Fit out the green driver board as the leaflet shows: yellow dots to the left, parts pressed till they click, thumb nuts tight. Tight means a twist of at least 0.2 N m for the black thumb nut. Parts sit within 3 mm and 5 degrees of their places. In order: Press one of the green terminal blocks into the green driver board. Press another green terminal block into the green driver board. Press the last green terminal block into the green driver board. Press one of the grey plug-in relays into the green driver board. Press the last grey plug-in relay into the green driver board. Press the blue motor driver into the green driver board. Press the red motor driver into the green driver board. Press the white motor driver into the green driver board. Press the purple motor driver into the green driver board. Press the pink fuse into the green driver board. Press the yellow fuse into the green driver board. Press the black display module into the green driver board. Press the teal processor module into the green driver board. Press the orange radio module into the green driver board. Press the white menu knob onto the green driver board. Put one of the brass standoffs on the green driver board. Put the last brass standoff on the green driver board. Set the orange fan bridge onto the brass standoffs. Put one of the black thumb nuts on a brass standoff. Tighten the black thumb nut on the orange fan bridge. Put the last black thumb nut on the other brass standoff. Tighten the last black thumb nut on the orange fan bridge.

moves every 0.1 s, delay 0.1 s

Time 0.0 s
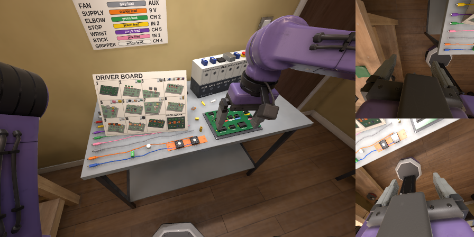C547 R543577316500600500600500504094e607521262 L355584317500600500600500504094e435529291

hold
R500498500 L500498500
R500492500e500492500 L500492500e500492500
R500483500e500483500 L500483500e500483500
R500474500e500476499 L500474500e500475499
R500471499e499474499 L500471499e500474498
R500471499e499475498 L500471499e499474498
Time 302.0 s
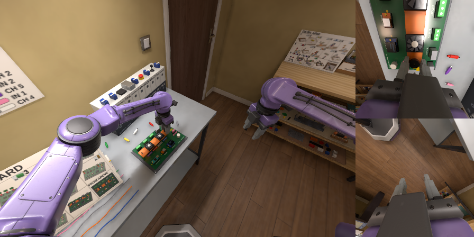C547 R578618341500600500470500595049e626565271 L483653371501600500433500574030e435575306

L501501500500489500500
L500501500500475500500
L500500499500459500500
L500499500500447500500e503495500
L500499500500442500500
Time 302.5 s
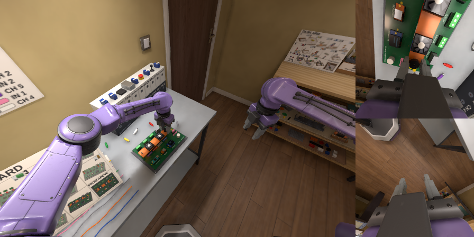C547 R578618341500600500470500595049e626565271 L483654371501600500410500545030e435574306

L499500500500441500500
L499500500500441500500
L500500500500440500500
L501500499500440500500e506494501
L500499500500440500500
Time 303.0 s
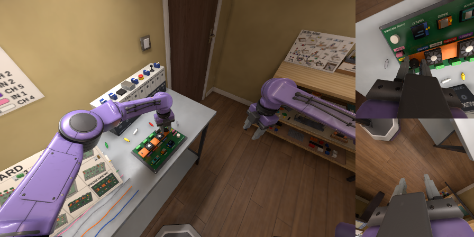C547 R578618341500600500470500595049e626566271 L483654371500600501412500452030e437570306

L499500500500441500500
L499500500500441500500
L500500500500441500500
L500499500499440500500e507495499
L500499500500440499500
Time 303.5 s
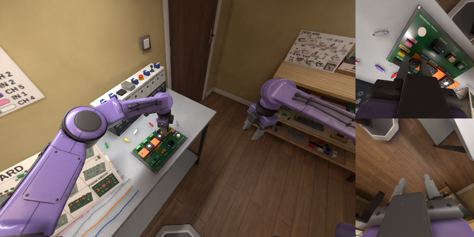C547 R578619341500600500470500595049e626566271 L483655371500600501489501401030e440567306

L500499500500440499500
L500500500500441500500
L500500499499441500500
L500500499500441500500
L500499500500440500500e507494498
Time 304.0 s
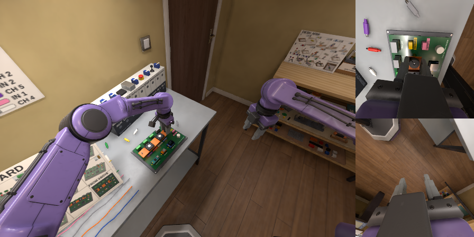C547 R578619341500600500470500595049e626566271 L483655371500600500576500435030e444564305

L500499500500440500500
L500500500500441499500
L499500500500441500500
L499500500500441500500
L500500500500440500500
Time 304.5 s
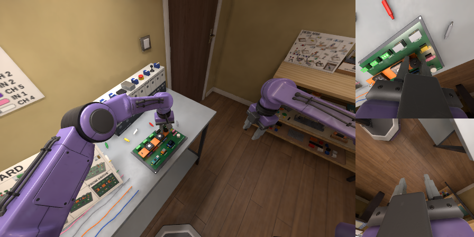C547 R578619341500600500470500595049e626566271 L483654371500600500597500525030e448561305

L500499500500440499500
L500499500500440499500
L500500500500448500500e507498498
L500500500500460500500
L500500500500475500500
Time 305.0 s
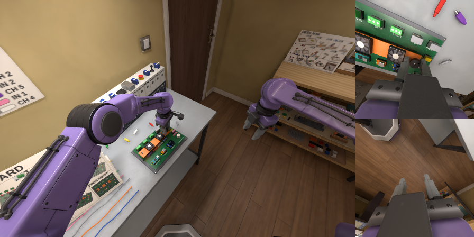C547 R578619341500600500470500595049e626566271 L483654371500600500539500592030e454559303

hold
hold
hold
L500500500500500500470
hold
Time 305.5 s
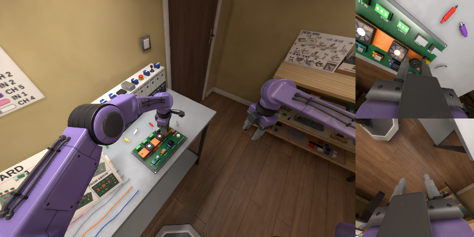C547 R578619341500600500470500595049e626566271 L483655371500600500524500597030e454559303

L499500499
hold
L499500499500502500500
L500500499500513500500
L500500499500526500500
L500500499500542500500
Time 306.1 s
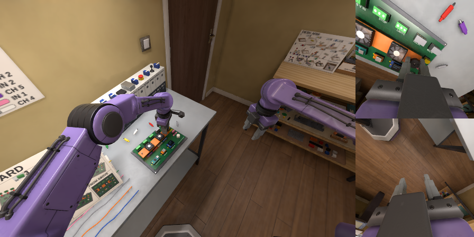C547 R578619341500600500470500595049e626566271 L483655371500600500533500594024e454559303

L500500499500554500500
L500500499500562500500
L500500499500563500500
L500500499500563500500e487506503
L500500499500563500500
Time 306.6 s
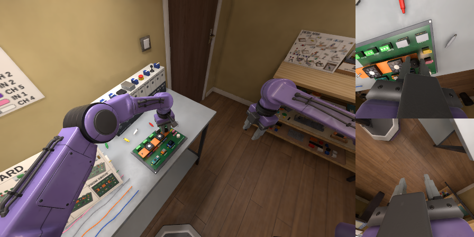C547 R578619341500600500470500595049e626566271 L483655371500600500594500533024e450560304

L500500499500564500500
L500500499500563500500
L500500499500563500500
L500500499500563500500e488509502
L500500499500564500500
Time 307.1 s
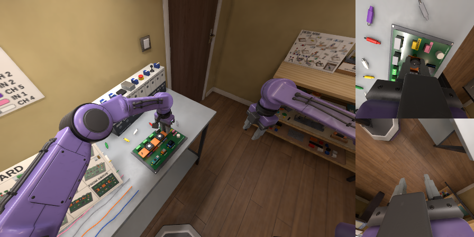C547 R578619341500600500470500595049e626566271 L483655371500600500577500437024e445563305

L500500499500563500500
L500500499500563500500
L500500499500563500500
L500500499500563500500e490510500
L500500499500563500500
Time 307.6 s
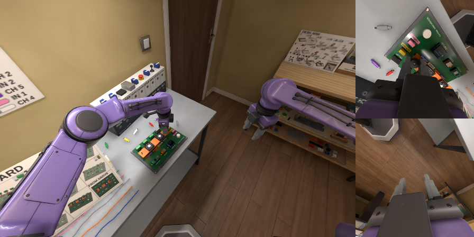C547 R578619341500600500470500595049e626566271 L483654371500600500486500401024e441567306

L500500499501563500500
L500500499501564500500
L500500499501564500500
L500500499500563500500e493510500
L500500499500563500500
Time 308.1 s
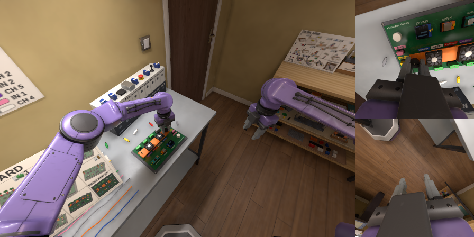C547 R578619341500600500470500595049e626566271 L483654371500600500408500461024e438570306

L500499499500563500500
L500499499500563500500
L500499499500561500500e496509500
L500499499500550500500
L499499499500535500500
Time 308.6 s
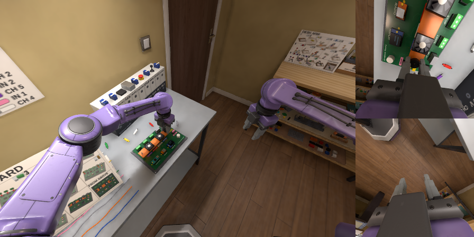C547 R578619341500600500470500595049e626566271 L483655371500600500417500556024e435575306

L499499499500519500500
hold
hold
hold
L500499499500500500514
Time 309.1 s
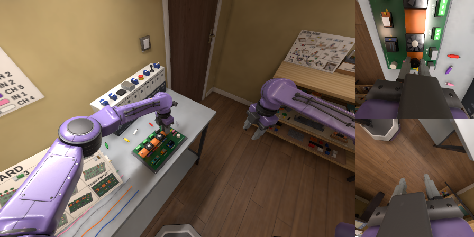C547 R578619341500600500470500595049e626566271 L483655371500600500433500574024e434576306

L500499499500500500506
L500500499500498500500
L500501500500492500500
L500501500500484500500
L500500500500468500500
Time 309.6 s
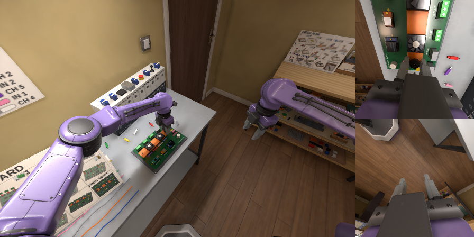C547 R578619341500600500470500595049e626566271 L483655371500600500429500571030e435576306

L500499500500453500500e502495500
L500500500500443500500
L499500500500440500500
L500500500500440500500
L500500499500440500500e504492500
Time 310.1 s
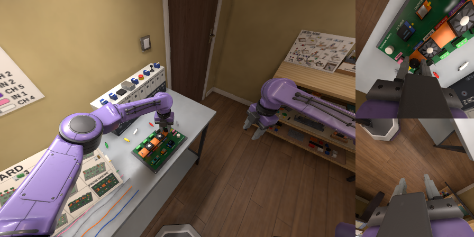C547 R578619341500600500470500595049e626566271 L483655371500600500400500499030e436573306

L500499500500441500500
L500499500500441499500
L500500500500441500500
L500500500500440500500e506494500
L500500499500440500500
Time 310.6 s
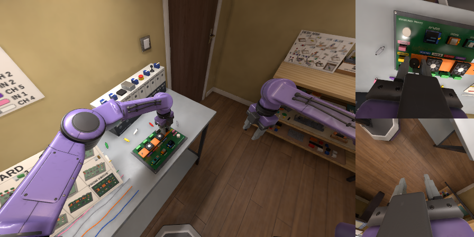C547 R578619341500600500470500595049e626566271 L483655371500600500444500417030e439569306

L499499500500440499500
L499499500500441500500
L500500500500441500500
L500500500500441500500e507495499
L500500500500440499500
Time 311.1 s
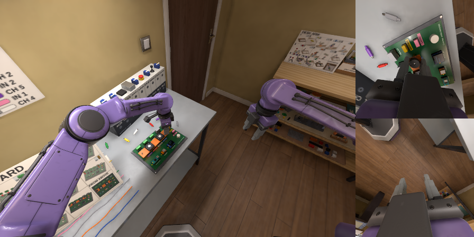C547 R578619341500600500470500595049e626566271 L483655371500600501536501407030e442566306

L500499500499440499500
L500499500499440500500
L500500499500441500500
L500500499500441500500
L500500499500441500500
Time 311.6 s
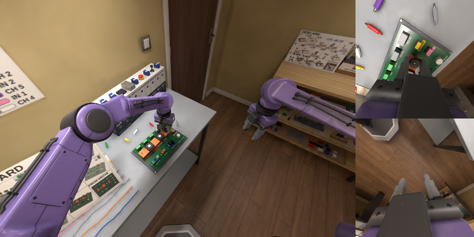C547 R578619341500600500470500595049e626566271 L483654371500600500597500477030e446562305

L499499500500440500500e508495498
L500500500500440500500
L500500500500440499500
L500500500500441499500
L499499500500443500500
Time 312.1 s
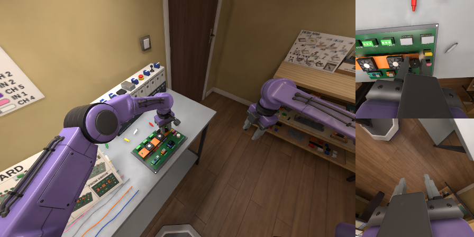C547 R578619341500600500470500595049e626566271 L483655371500600500574500567030e451560304

L500500500500454500500
L500500500500467500500
L500500500500482500500
hold
hold
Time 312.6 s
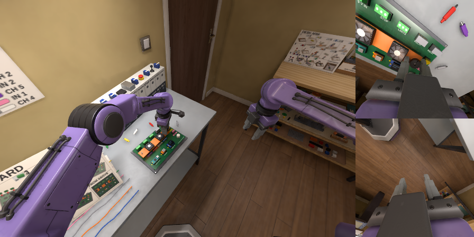C547 R578619341500600500470500595049e626566271 L483655371500600500524500597030e455559303

hold
L500500500500500500470
hold
hold
hold
L500500499500503500500
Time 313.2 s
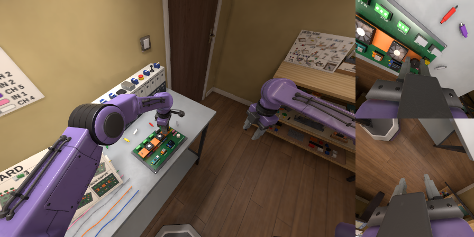C547 R578619341500600500470500595049e626566271 L483655371500600500524500597025e455559303

L500500499500513500500
L500500499500526500500
L500500499500542500500e489503503
L500500499500555500500
L500500499500562500500
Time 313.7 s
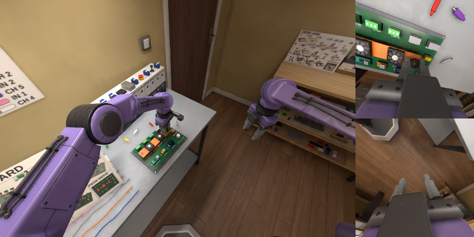C547 R578619341500600500470500595049e626566271 L483655371500600500559500581025e453559303

L500500499500563500500
L500500499500563500500
L500500499500563500500
L500500499500563500500e486508503
L500500499500563500500
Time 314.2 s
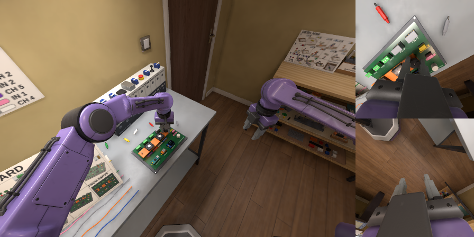C547 R578619341500600500470500595049e626566271 L483655371500600501600500493025e448561305

L500500499500563500500
L499500499500564501500
L499500499500564501500
L499500499500563501500
L499500499500563501500
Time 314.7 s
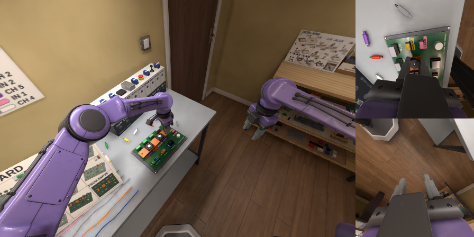C547 R578619341500600500470500595049e626566271 L483655371500600500545500411025e443565306

L499500499500563501500e491510501
L499500499500563500500
L499500499500563500500
L499499499500563500500
L500499499500563500500
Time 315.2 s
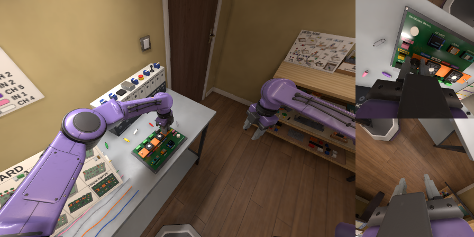C547 R578619341500600500470500595049e626566271 L483655371500600500447500415024e439569306

L500499499500563500500e492511500
L500499499500564500500
L499499499500564500500
L499499499500563500500
L500499499500563500500
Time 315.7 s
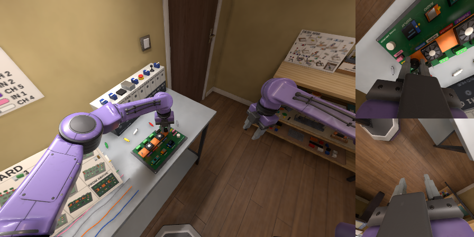C547 R578619341500600500470500595049e626566271 L483654371500600500400500501024e436573306

L500499499500561500500e495510499
L500499499500550500500
L500499499500535500500
L500499499500519500500
hold
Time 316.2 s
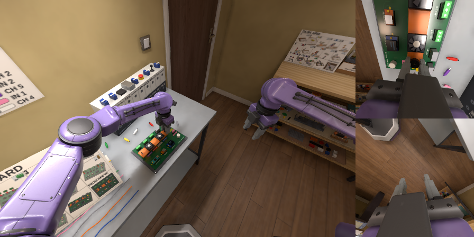C547 R578618341500600500470500595049e626565271 L483654371500600500431500572024e435576306

hold
hold
L500499499500500500514
L500499499500500500506
hold
hold
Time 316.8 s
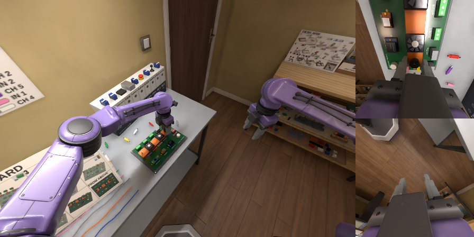C547 R578618341500600500470500595049e626565271 L483654371500600500433500575037e434576306

L500500500500499500500
L500501500500493500500
L500501500500484500500
L500500500500467500500
L499500500500452500500
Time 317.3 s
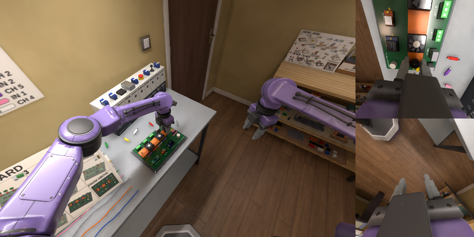C547 R578618341500600500470500595049e626565271 L483654371500600500427500568030e435576306

L500500500500443500500e502493499
L500500500500441500500
L500499500500441500500
L499500500500441500500
L500500500500440500500e504492499
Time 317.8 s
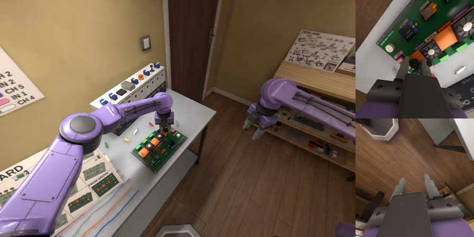C547 R578619341500600500470500595049e626566271 L483655371500600500401500489030e436573306

L500500500500440500500
L500499500500440500500
L499499500500441500500
L500500499500441500500e505493499
L500500500500441500500
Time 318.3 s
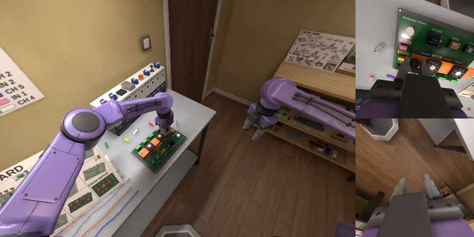C547 R578619341500600500470500595049e626566271 L483655371500600501452500412030e439569306

L500500499499440499500
L500499500500440499500
L500499500500440500500
L500500500500441500500e507494499
L500500500500441500500
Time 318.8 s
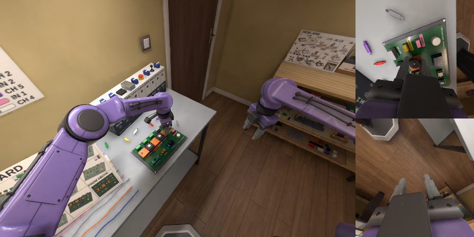C547 R578618341500600500470500595049e626565271 L483654371500600501546500411030e443565306

L499500500500441499500
L499500500500440500500
L500499500500440500500
L500500499500441500500
L500500499500441499500
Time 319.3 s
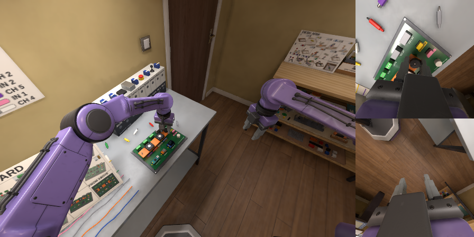C547 R578619341500600500470500595049e626566271 L483655371500600501599500487030e447562305

L500500500500441499500e508496498
L500500500500440499500
L500499500500440500500
L500499500500443500500
L500500500500454500500
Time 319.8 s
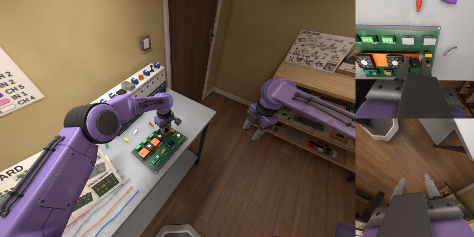C547 R578619341500600500470500595049e626566271 L483655371500600501567499574030e452560304

L500500500500467500500
L499500500500482500500
hold
hold
hold
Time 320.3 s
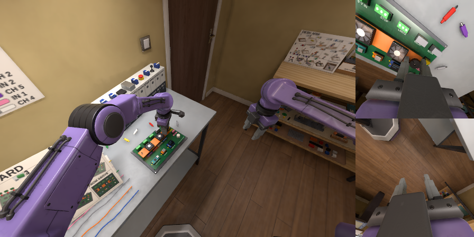C547 R578619341500600500470500595049e626566271 L483655371500600500524500597030e455559303

L501499500500500500470
hold
L500500499
hold
hold
hold
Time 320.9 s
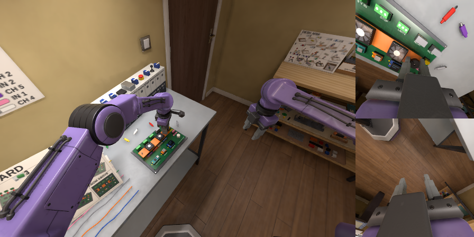C547 R578619341500600500470500595049e626566271 L483655371500600501524500597025e455559303

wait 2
L500500499500513500500
L500500499500527500500e491502502
L500500499500544500500
L500500499500555500500
L500500499500561500500
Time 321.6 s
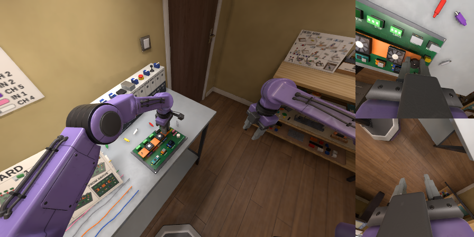C547 R578619341500600500470500595049e626566271 L483655371500600501551500586025e452559303

L500500499499563500500
L500500498499564500500
L500500498499564500500
L500499498500563500500
L500499498500563500500e488508504
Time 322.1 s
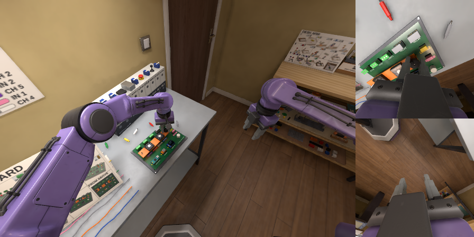C547 R578619341500600500470500595049e626566271 L483655371500600501600500502025e448561304

L499499498500564501500
L499499498500564501500
L499499498500564501500
L499499499500563501500
L499499499500563501500e490512502
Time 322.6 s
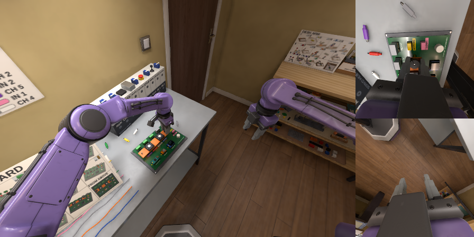C547 R578619341500600500470500595049e626566271 L483655371500600500554500416025e443565305

L499499499500563501500
L499499499500564500500
L499499499500564500500
L499499499500563500500
L499499499500563500500
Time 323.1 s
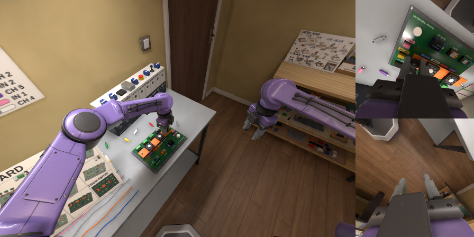C547 R578619341500600500470500595049e626566271 L483655371500600500456500410025e439569306

L499499499500563500500e494509501
L499499499500563500500
L499499499500563500500
L499499500500564500500e495510499
L499499500500564500500
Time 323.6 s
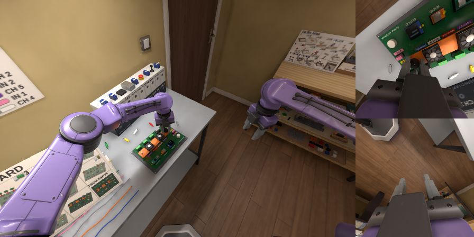C547 R578619341500600500470500595049e626566271 L483655371500600500401500490025e436573306

L500499500500562500500
L500499500501551500500
L500500499500537500500
L500500499500520500500
hold
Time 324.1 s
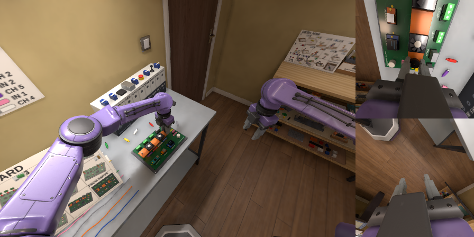C547 R578619341500600500470500595049e626566271 L483655371500600500428500569025e435576306

hold
L500500500500501500500
hold
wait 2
L500500500500500500514
L500500500500500500506
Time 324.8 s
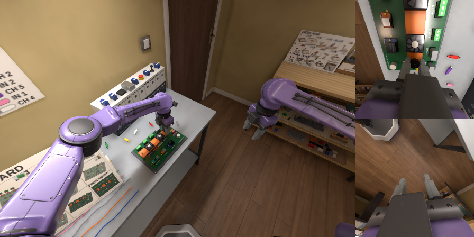C547 R578619341500600500470500595049e626566271 L483655371500600500433500574024e435576306

hold
hold
L500495500e497500499
L500487500e495496499
L497480499500499500500
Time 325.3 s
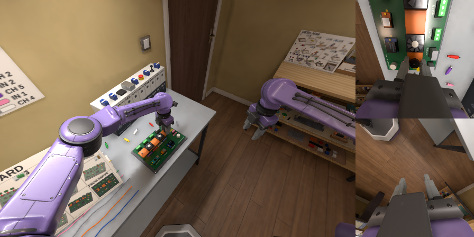C547 R578619341500600500470500595049e626566271 L483654371500600500433500574030e435576306

L492475498500497500500
L483476497500491500512
L474478495500485500500
L465482493499481500500
L458484492499479500500
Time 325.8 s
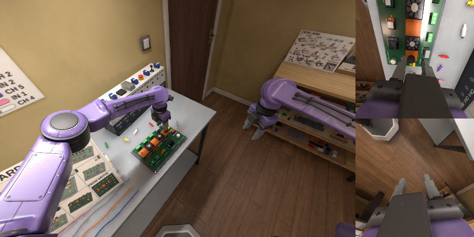C547 R578619341500600500470500595049e626566271 L478644370500600501426499567042e427569305

L453485491499478500500e460485487
L447486489499477500500e457487484
L444485488499476500500e456488480
L442484487499475500500
L443482487499475500500
